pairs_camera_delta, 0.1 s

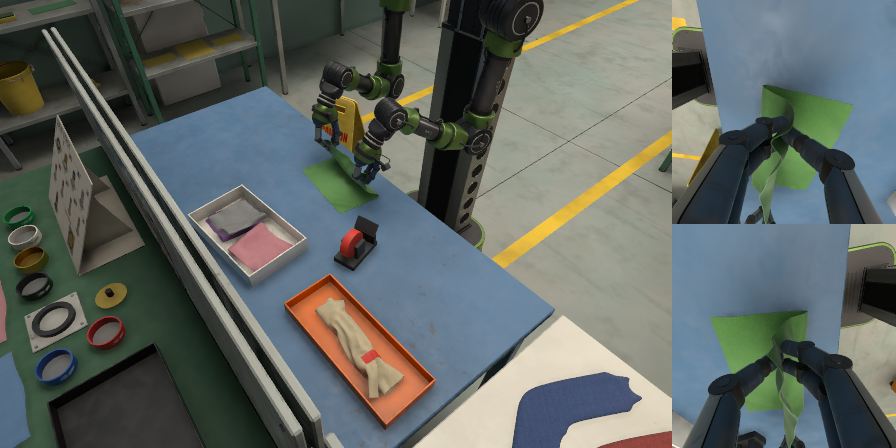R -19 -274 1464, 15 76 63, 84 -43 32, 0, tips 0 -9 146, 12 5 146, -12 3 147. L 90 -143 1333, -3 57 82, -79 48 -37, 0, tips 0 5 146, 12 -3 147, -12 -3 147. Base. Camera 944, -3 -69 -72

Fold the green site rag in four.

R: position x=-16 y=+10 z=-2 rotation rx=+4.0 ry=+4.6 rz=-4.0 thumb thumb_x=+0 thumb_y=+19 thumb_z=-10 index index_x=+0 index_y=-14 index_z=-7 middle middle_x=+0 middle_y=-15 middle_z=-8 | L: position x=-16 y=+11 z=-3 rotation rx=+4.2 ry=+3.9 rz=-4.0 thumb thumb_x=+0 thumb_y=-19 thumb_z=-10 index index_x=+0 index_y=+14 index_z=-8 middle middle_x=+0 middle_y=+14 middle_z=-7
